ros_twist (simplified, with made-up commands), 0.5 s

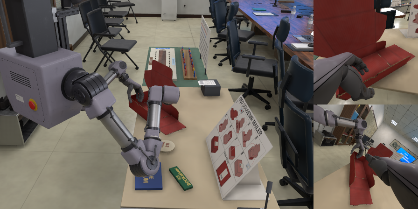R 459 -240 949, 18 19 -97, 69 68 26, 30, tips 55 104 74, 30 143 97, 5 153 102, -20 144 97, -44 122 85. L 593 32 865, -31 -32 -90, -87 46 14, 46, tips 15 -16 124, 23 -77 125, 5 -77 125, -13 -77 122, -35 -78 109. Base. Camera -587 -957 1664, 72 51 -47, 58 -81 1

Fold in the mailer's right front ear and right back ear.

right_twist: {linear: {x: 0.000, y: 0.000, z: 0.000}, angular: {x: 0.00, y: 0.00, z: 0.00}}
right_gripper: {position: 0.030}
right_thumb: {thumb_x: 0.000, thumb_y: 0.000, thumb_z: 0.000}
right_index: {index_x: 0.000, index_y: 0.000, index_z: 0.000}
right_middle: {middle_x: 0.000, middle_y: 0.000, middle_z: 0.000}
right_ring: {ring_x: 0.000, ring_y: 0.000, ring_z: 0.000}
right_little: {little_x: 0.000, little_y: 0.000, little_z: 0.000}
left_twist: {linear: {x: -0.001, y: 0.000, z: -0.106}, angular: {x: 0.00, y: 0.00, z: 0.00}}
left_gripper: {position: 0.030}
left_thumb: {thumb_x: 0.000, thumb_y: -0.010, thumb_z: 0.000}
left_index: {index_x: -0.001, index_y: 0.015, index_z: 0.000}
left_middle: {middle_x: 0.000, middle_y: 0.016, middle_z: 0.000}
left_ring: {ring_x: 0.001, ring_y: 0.015, ring_z: 0.000}
left_little: {little_x: 0.003, little_y: 0.012, little_z: 0.000}
cmd_vel: {linear: {x: 0.000, y: 0.000}, angular: {z: 0.000}}
